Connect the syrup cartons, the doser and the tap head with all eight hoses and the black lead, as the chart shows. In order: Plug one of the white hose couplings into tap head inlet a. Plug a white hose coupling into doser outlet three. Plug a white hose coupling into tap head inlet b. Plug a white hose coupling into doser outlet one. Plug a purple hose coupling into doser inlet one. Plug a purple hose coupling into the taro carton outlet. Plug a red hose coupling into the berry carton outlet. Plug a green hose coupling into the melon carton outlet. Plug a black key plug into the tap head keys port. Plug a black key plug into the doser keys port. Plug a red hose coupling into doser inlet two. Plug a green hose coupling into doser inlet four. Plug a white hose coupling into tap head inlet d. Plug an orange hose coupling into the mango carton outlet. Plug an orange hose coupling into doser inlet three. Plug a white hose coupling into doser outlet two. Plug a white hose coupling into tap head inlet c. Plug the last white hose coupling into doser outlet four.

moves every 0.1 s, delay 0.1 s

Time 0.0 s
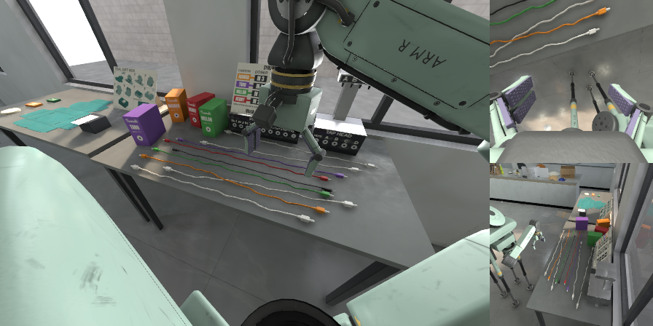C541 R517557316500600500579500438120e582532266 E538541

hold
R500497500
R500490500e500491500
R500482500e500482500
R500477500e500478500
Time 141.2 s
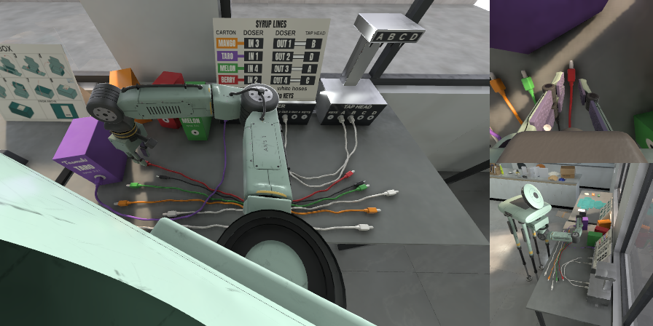C557 R406625336480598506527500596025e508573338 E524557

R500511500
R500509500e500501500
R500508500
R500507500
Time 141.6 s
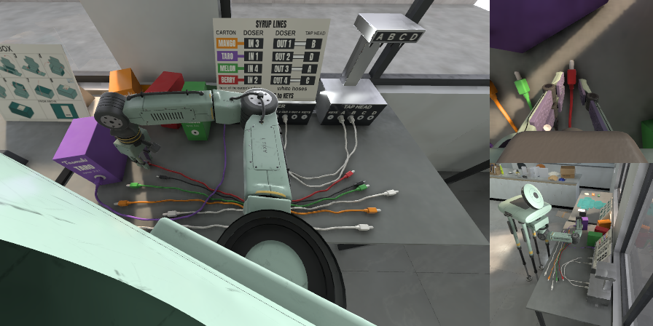C557 R406630336480598506527500596025e508575338 E524557

R500506500
hold
hold
hold
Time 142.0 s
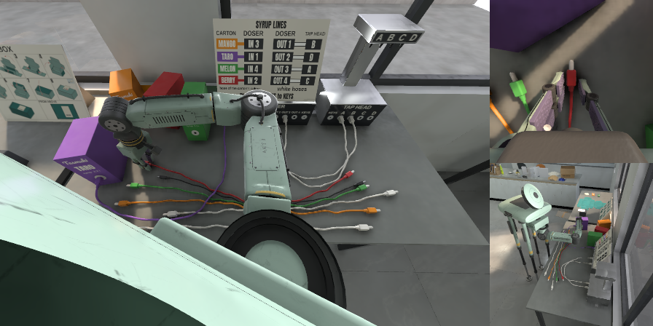C557 R406632336480598506527500596025e508576338 E524557

R500500500500500500484
hold
hold
hold
hold
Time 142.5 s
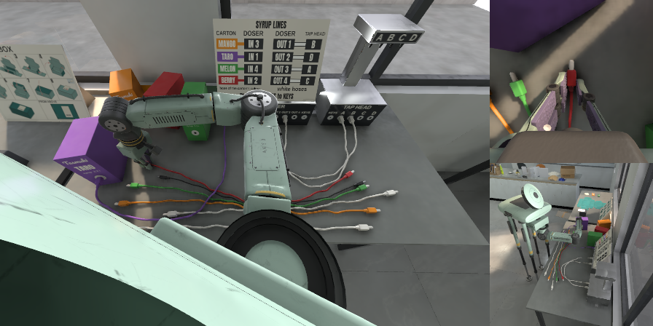C557 R406632336480598506527500596015e508576338 E524557

hold
hold
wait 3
R500494500
R500489501
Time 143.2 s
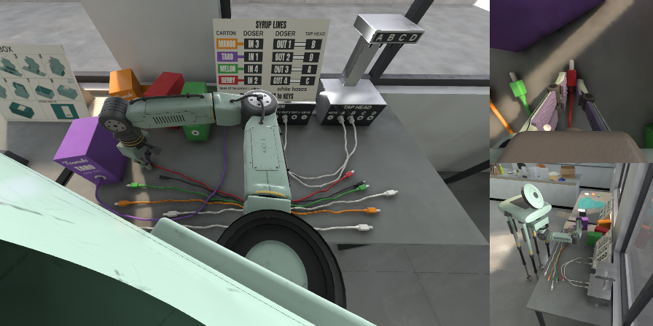C557 R406632336480598506527500596015e508576338 E524557

R500485502
R501483504500501500500
R501483506500504500500
R501484509500509500500
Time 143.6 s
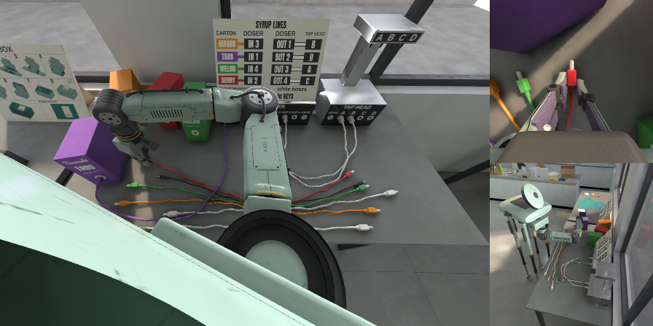C557 R406626337479598506528500596015e508573338 E524557

R501486511500515500500e497486499
R501487512501520500500
R501489513501524500500
R501490515500527500500
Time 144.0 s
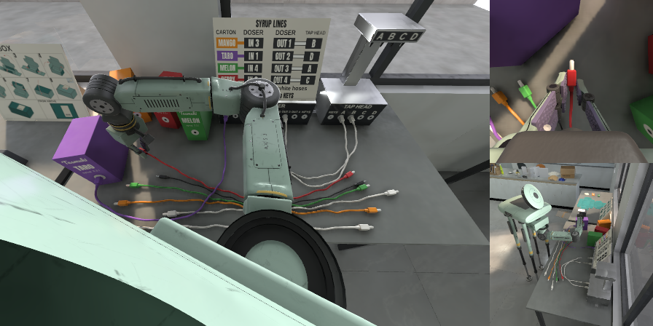C557 R406619342481598511548500588015e508567338 E524557

R502492516500528500500
R502494517500528500500e493490499
R502496517500527500500e492490499
R501496517501527500500e491493499
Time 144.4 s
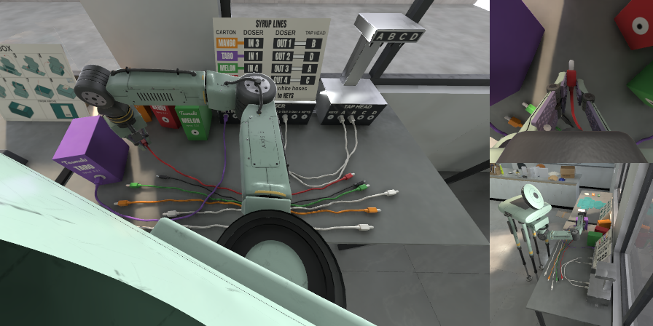C557 R407616349487598517579500561015e505564338 E524557

R502498517501527500500e490495499
R502498518500527500500e488496499
R501498518500527500500e488495498
R502500518501527500500
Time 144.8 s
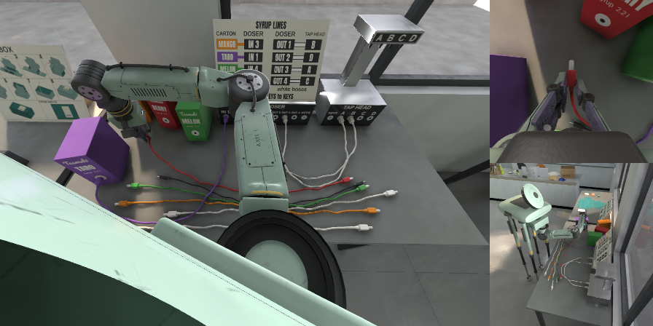C557 R408615358496598521598500518015e499562337 E524557

R502502518501524500500
R502503518500521500500
R502505517500514500500
R502507517501508500500
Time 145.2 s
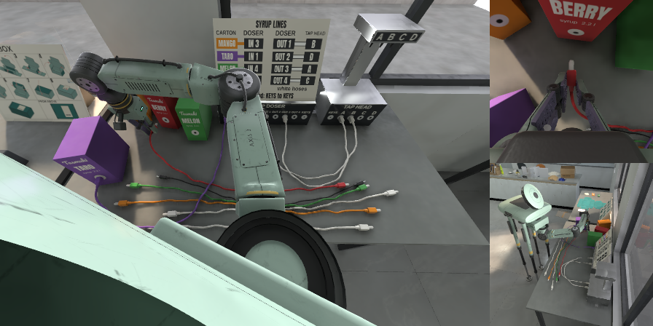C557 R409615365504598521599499487015e495562337 E524557

R503509515
R503511514500501500500
R502510510
R501508506e502500500
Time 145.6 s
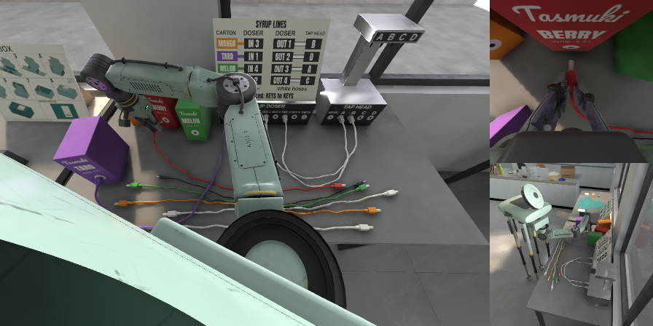C557 R410619371505598521598499479015e494564337 E524557

R500504503
hold
hold
hold
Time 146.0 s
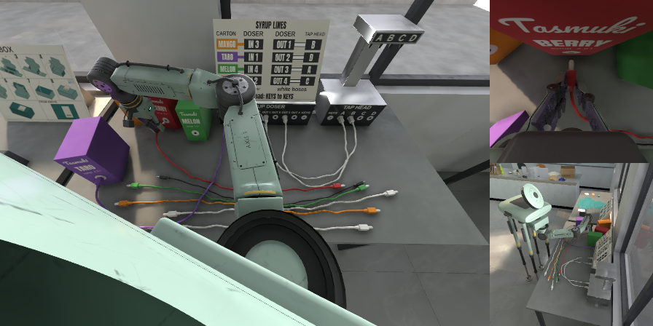C557 R410622373505598521598499479015e494565337 E524557

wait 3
R501500501
R501501503
R501501505
R501501505
R501500505
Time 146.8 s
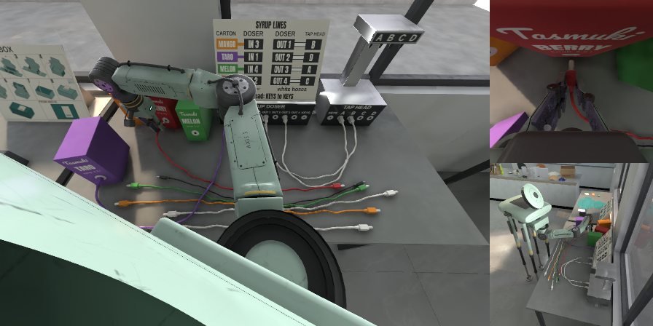C557 R410622374505598521598499479015e494565337 E524557

R501500505
R501500505
R501500505
R501499505
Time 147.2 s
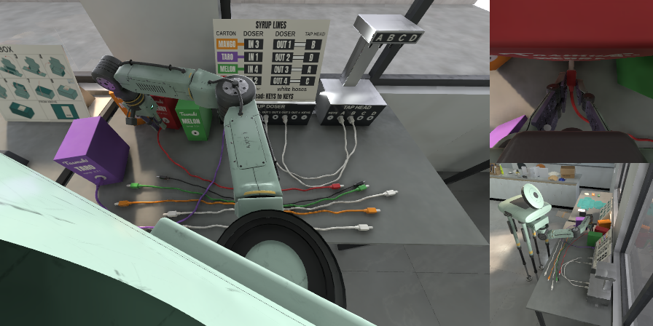C557 R411622376505598521598499479015e494565337 E524557

R501500506
R501500507
R502501507
R502501506502500500500
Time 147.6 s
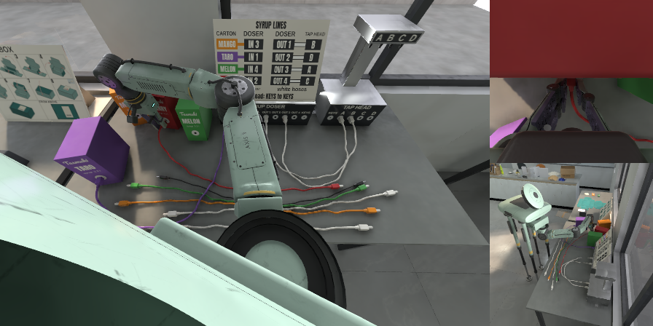C557 R411622379505598521598499479015e493566337 E524557

R503502508
R504502509
R504502510
R504502510
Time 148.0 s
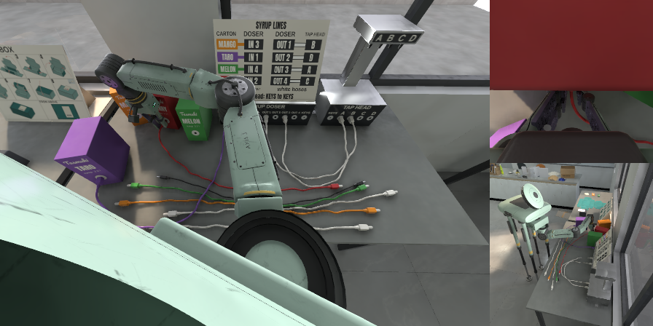C557 R412622380505597522598500480015e494566337 E524557

R503502508
hold
hold
R502501505
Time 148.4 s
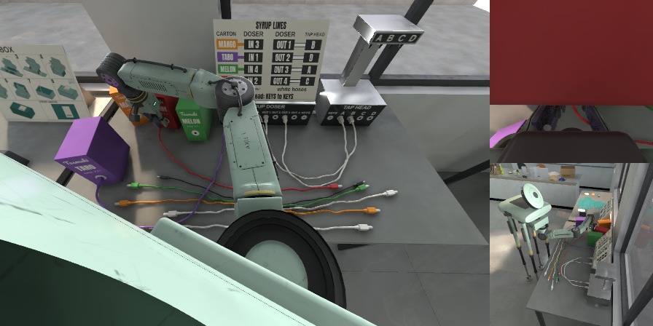C557 R412622381505598521598499480015e494566337 E524557

R501500503501501500500
R501500501
R500500499
hold
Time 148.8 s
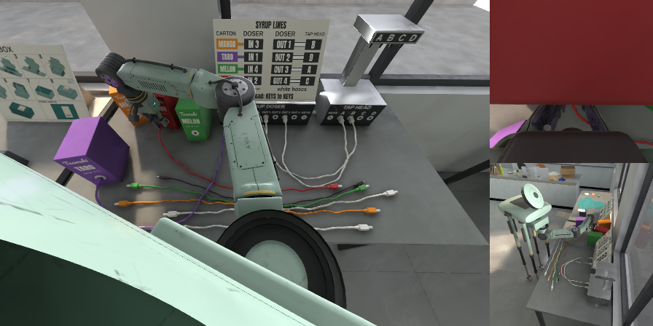C557 R411622380505598521598500480015e494566337 E524557

R500500499500501500500
hold
hold
R500500499500500500510
hold
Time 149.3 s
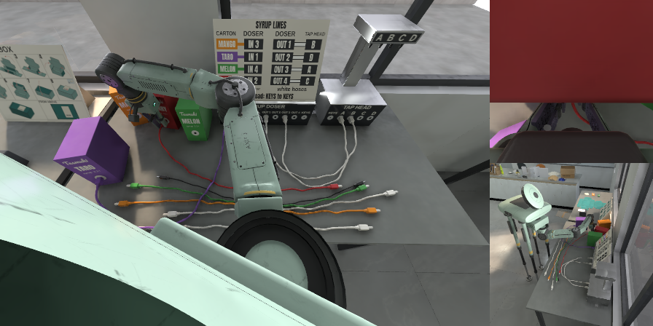C557 R411622380505597522598500479015e494566337 E524557

R500500499
hold
hold
hold
R500494497
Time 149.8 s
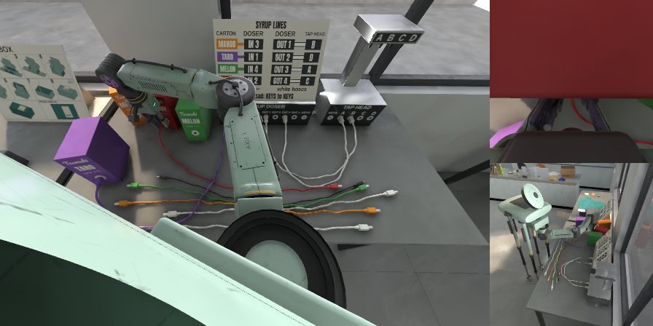C557 R411622380505597522598500479025e494566337 E524557

R499489494
R497485488e498489499
R496485482e501487498
R496488477500499500500
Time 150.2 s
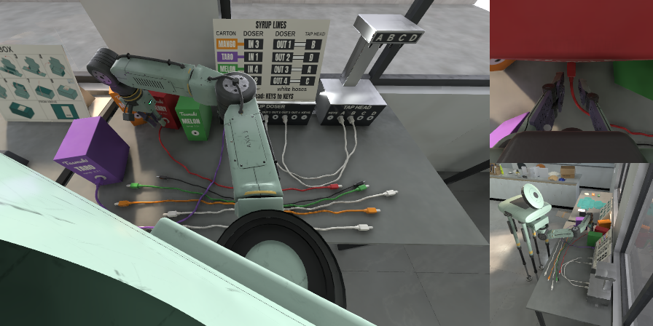C557 R410616374505597522598500480025e494562337 E524557

R495492475499497500500
R495496474499492499500
R496498473500487499500
R497499473500482500500
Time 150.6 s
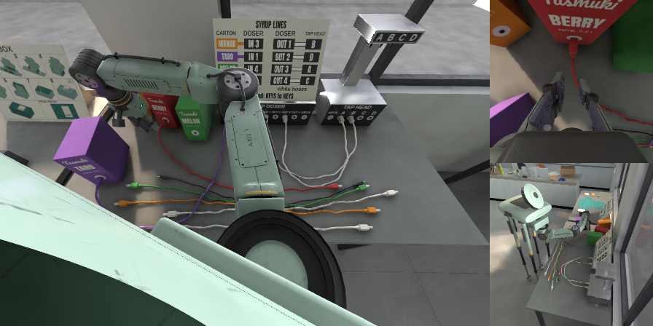C557 R408614364503597522599499488025e495561337 E524557

R498501473499477500500e511499501
R498502473499474500500e511499501
R498501473499473500500
R497502472499472500500
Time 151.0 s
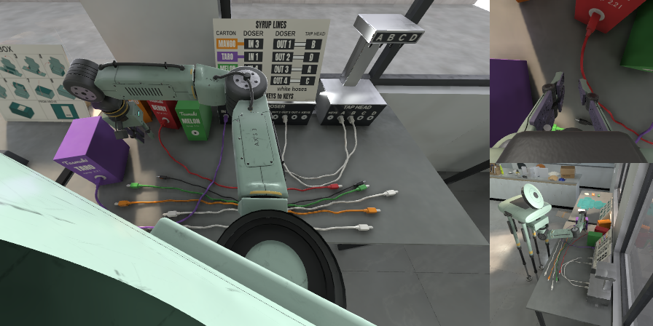C557 R407614352495597522597499524025e500561337 E524557

R498503473499473500500
R498502473500473500500e508504501
R498502472500472500500e506501500
R498504473499472499500
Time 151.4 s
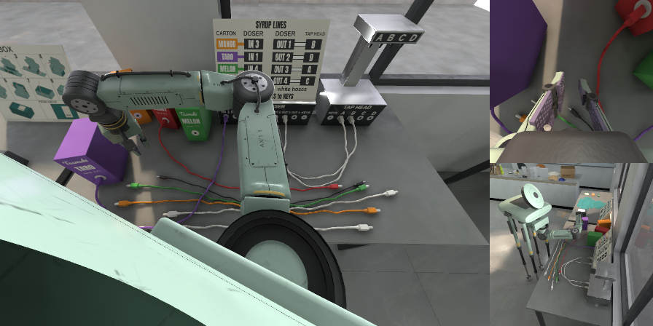C557 R406615340487597518579499562025e504563338 E524557

R498505473499472499500
R498505473499473500500
R498505474499473500500
R498506474500473500500e501506501
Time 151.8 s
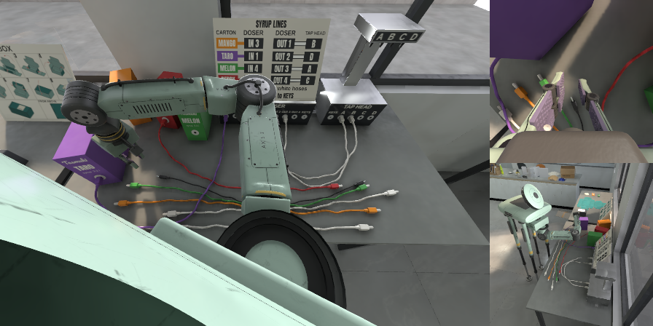C557 R405616328481598510546499589025e505566338 E524557

R497507475500474500500e499506501
R497508475499477500500e495507500
R497509478499483500500
R498507483500488500500
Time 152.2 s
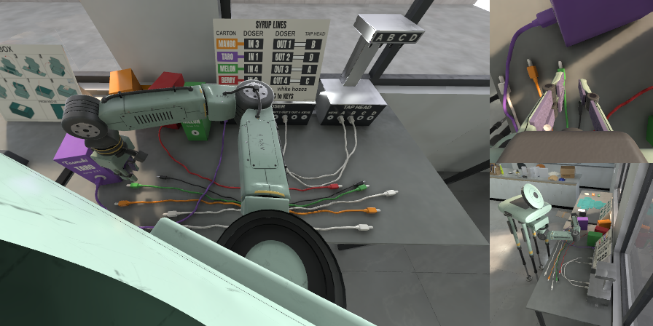C557 R404620317479598503511500599025e504569338 E524557

R499504489500493500500
hold
R500501499
hold
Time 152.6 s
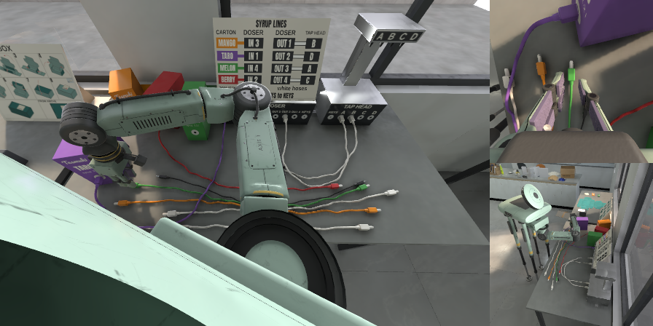C557 R404621313479598501502500600025e503570338 E524557

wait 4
R500505500
R501510500
R501512500
R500513501
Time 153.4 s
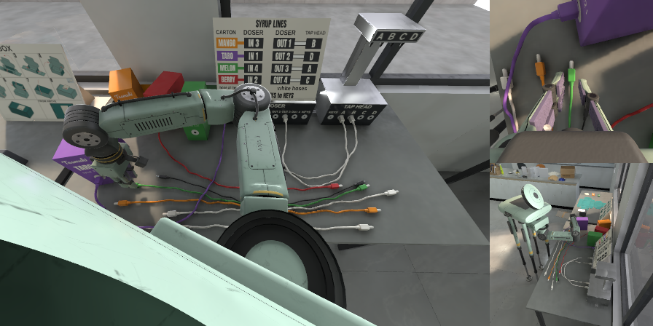C557 R404623313479598501502500600025e503572338 E524557

R500512501
R500511500
R500509500
R500508500
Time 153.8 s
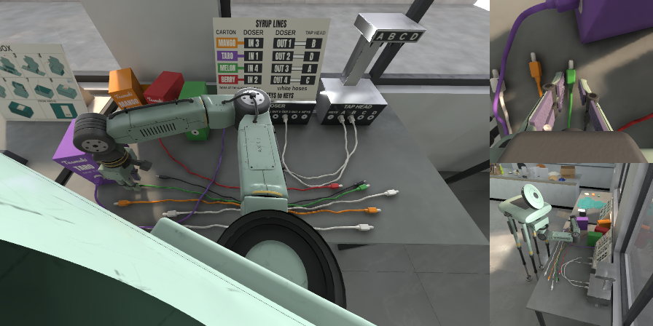C557 R404629313479598501502500600025e503575338 E524557

R500506500
R500505500
hold
hold
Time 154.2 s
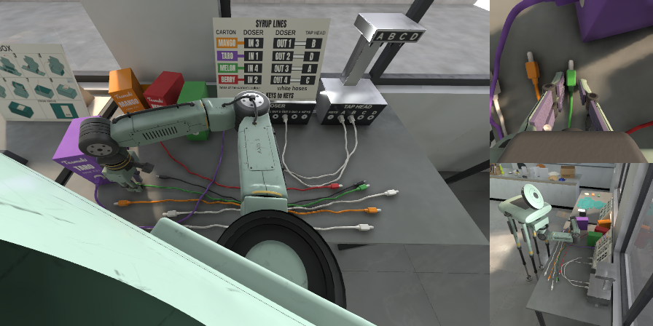C557 R404632313479598501502500600025e503576338 E524557

hold
hold
R500500500500500500484
hold
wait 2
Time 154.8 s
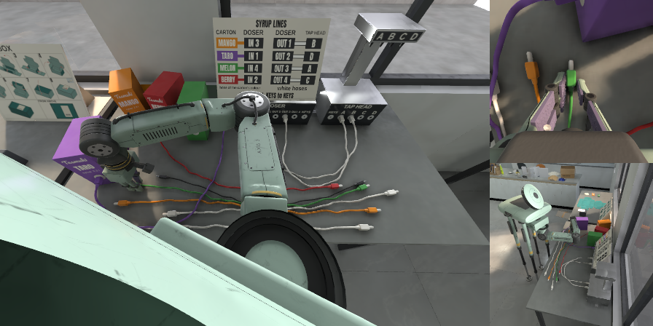C557 R404632313479598501502500600015e503576338 E524557

hold
hold
hold
hold
R500494500e500493501
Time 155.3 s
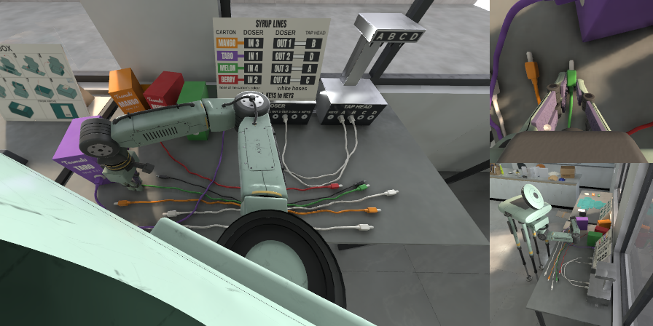C557 R404632313479598501502500600015e503576338 E524557

R500485500
R499472501500501500500
R499462502500503500500
R497451504500509500500e495472498
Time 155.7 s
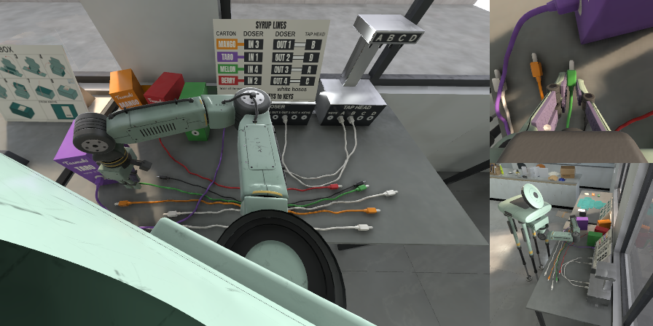C557 R404626314479598501503500600015e503573338 E524557

R495444505500515500500e492464496
R495444506500521500500e490463494
R496447507500527500500e489463492
R501458510500529500500
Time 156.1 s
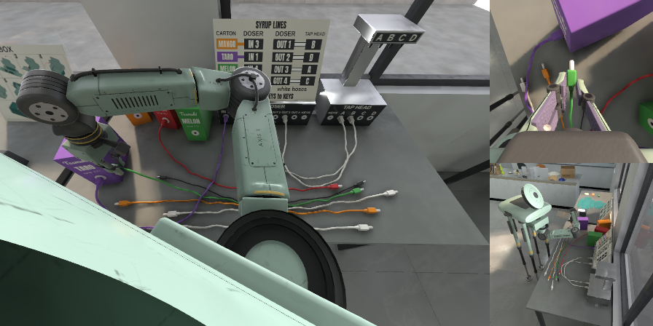C557 R402602316479598506525500597015e500559337 E524557

R508468514500529500500
R520482520500529500500
R530496524500529500500e526490498
R538510527500529500500e534494498
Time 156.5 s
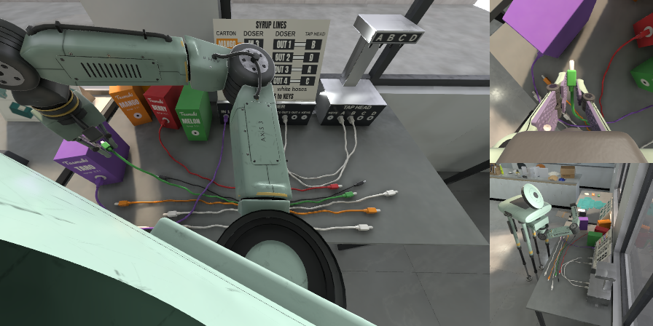C557 R408588323484598515569500573015e506548334 E524557

R542521528500529499500
R543527528500529499500
R541530526500528500500
R540531526500527500500
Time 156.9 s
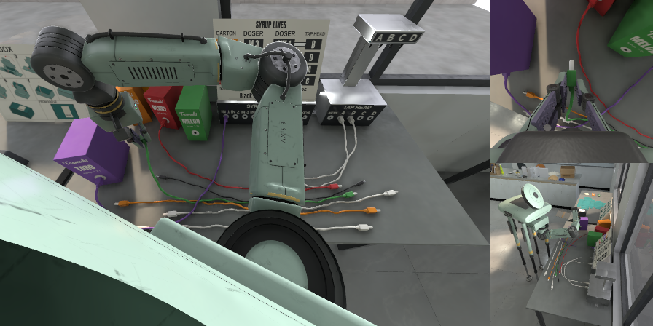C557 R424596334491598520591500541015e518549334 E524557

R539533527500526499500e530509496
R534533526500520499500e526510496
R530531524501513500500e524513496
R521527520501506500500
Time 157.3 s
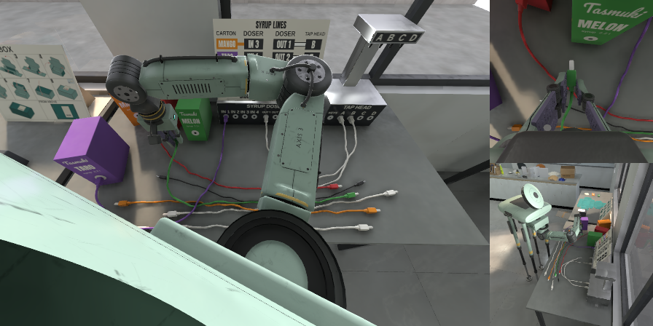C557 R441610346500598521600499504015e532554332 E524557

R514523516500502500500
R507516511
R503510507
R501505503
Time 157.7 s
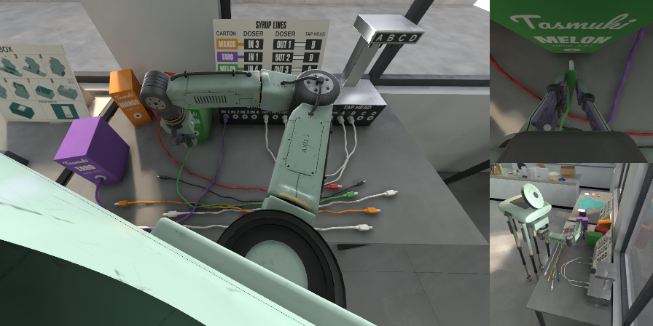C557 R448620353500598522600500498015e538560331 E524557

hold
hold
hold
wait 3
R500500502
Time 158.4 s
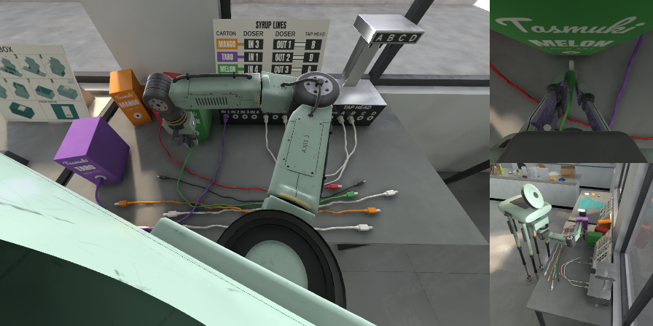C557 R448622354501598522600500498015e538561332 E524557

R499500504
R499501505
R500501505
R500500505
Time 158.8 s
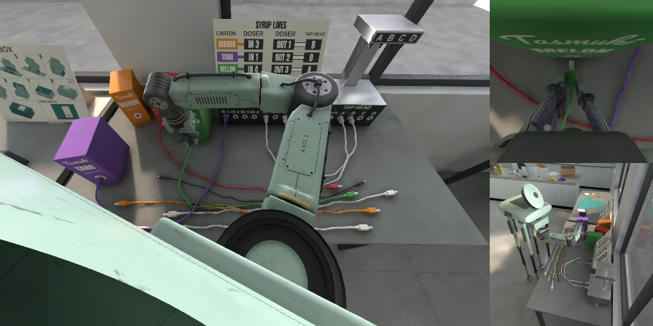C557 R448622356501598522600500498015e537561332 E524557

R500499505
R500500505
R500500505
R500500505
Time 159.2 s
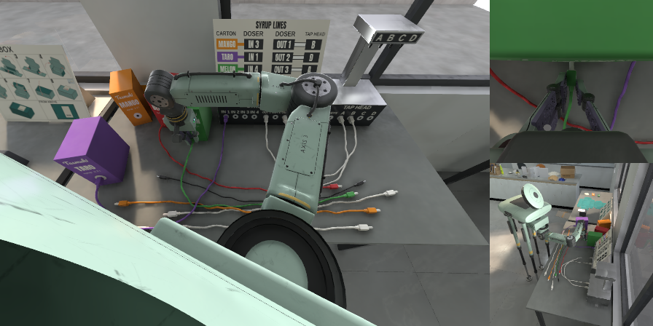C557 R448622358501598522600500498015e537562332 E524557

R500499506
R500500507501500500500
R500501507502500500500
R500501507e500495499
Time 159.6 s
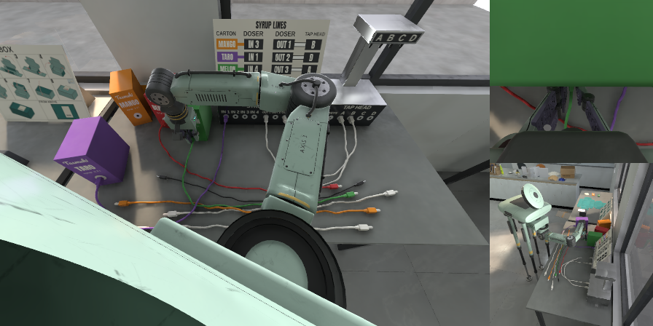C557 R448622360501598522600499499015e537562332 E524557

R501501508502500500500e500495499
R501502509
R501502511
R501501509
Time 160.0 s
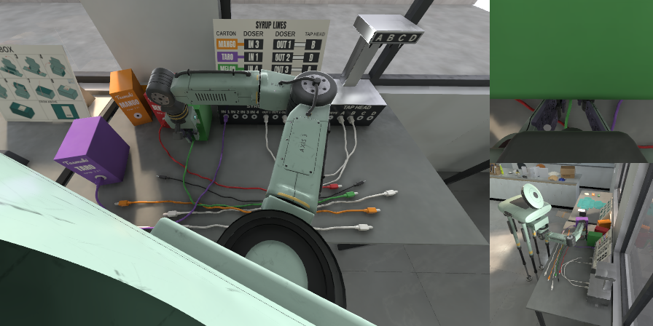C557 R448622361501597522600499499015e537561332 E524557

hold
hold
R501500506501501500500
R500499503
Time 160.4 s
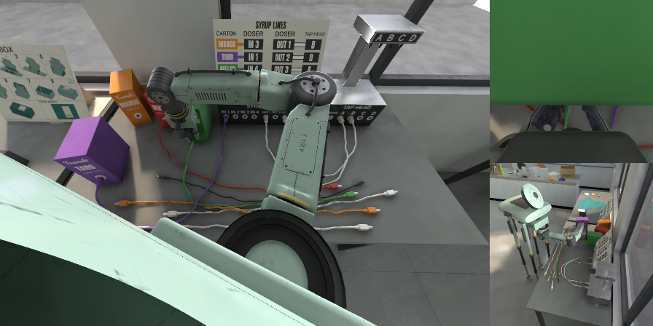C557 R448622361501598522600499499015e536561332 E524557

R500499501
R500499499
R500499498
hold
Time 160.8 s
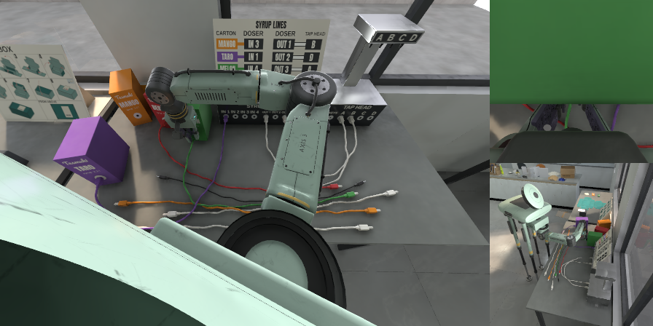C557 R448622361501598522600499498015e536561332 E524557

hold
R500500500
hold
hold
hold
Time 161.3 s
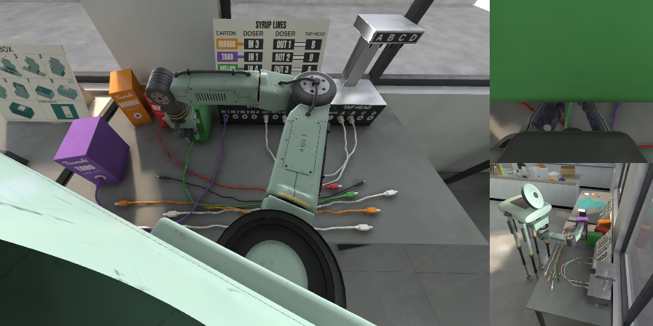C557 R448622361501597522600499498015e536561332 E524557

R500500499500500500510
hold
hold
hold
hold
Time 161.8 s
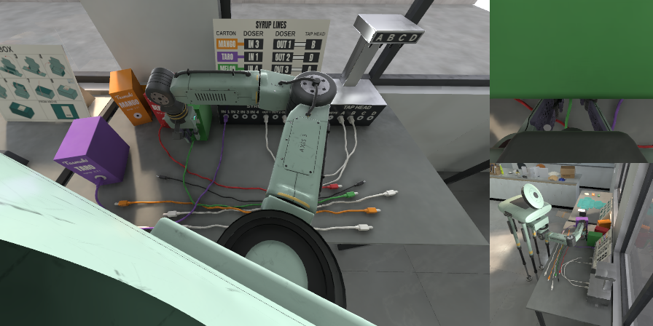C557 R448622361501597522600499498025e537561332 E524557

hold
R503494498
R508488495
R520483492
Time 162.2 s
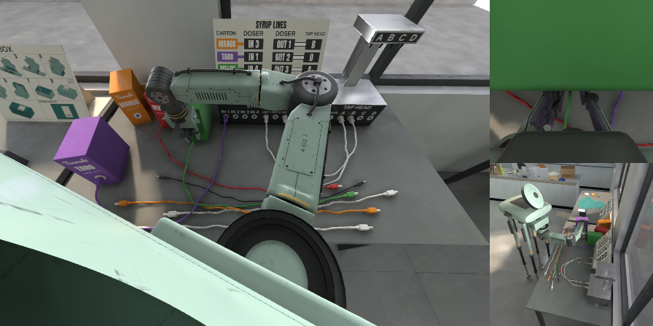C557 R449620360501597522600499498025e537560332 E524557

R532482491
R541483491499500500500e539492479
R546486492e542494475
R541490493e537497476
